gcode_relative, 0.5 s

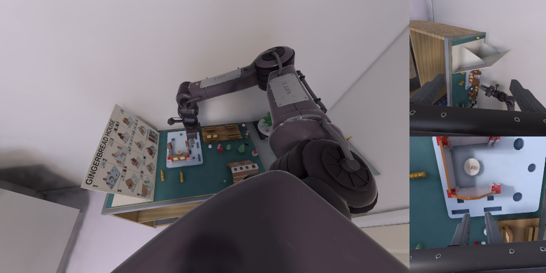R 493 -260 132, 0 0 -100, 87 -50 0, 23. L 262 439 365, 66 -56 -50, 45 -23 86, 110. Base. Head -38 52. Camera 112 -45 716, 48 -38 -79, -61 -79 0

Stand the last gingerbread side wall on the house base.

T1 G91 G1 X2.9 Y-111.4 Z-26.6
T2 G91 G1 X0.3 Y-0.4 Z0.1
